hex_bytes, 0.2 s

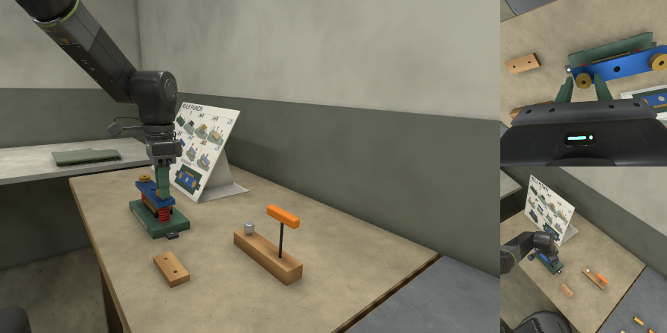R -197 239 624, 0 100 0, -44 0 90, 40. Base. Camera 342, 1 28 96, 100 -2 0

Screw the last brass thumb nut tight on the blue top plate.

8047FE8078038017F7FF3800800800
